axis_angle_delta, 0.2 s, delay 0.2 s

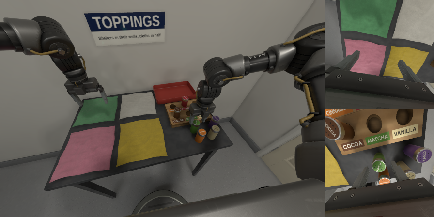R 461 -253 98, 0 0 -100, 7 -100 0, 62. L 574 267 205, 0 0 -100, 0 -100 0, 110. Base. Head -9 46. Camera 130 -12 568, 69 -11 -72, -15 -99 0

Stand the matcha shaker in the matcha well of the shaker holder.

right position: 0.1 0.2 -3.6
left position: 0.0 0.0 0.0
